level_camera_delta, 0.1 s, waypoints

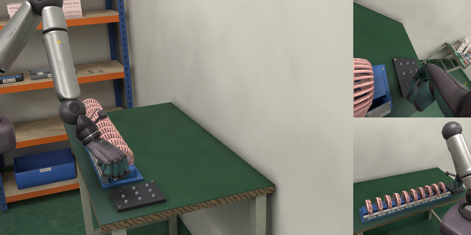R -208 582 1156, 0 100 -1, 90 0 -44, 0, tips 18 35 107, 19 52 108, 6 43 67, -10 40 60, -20 39 55. Base. Camera 1408, -2 32 95, 100 5 0

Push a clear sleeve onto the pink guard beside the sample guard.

R480479527500500500500t500504498i500497498m500500500r500500500l499500501 B500500500
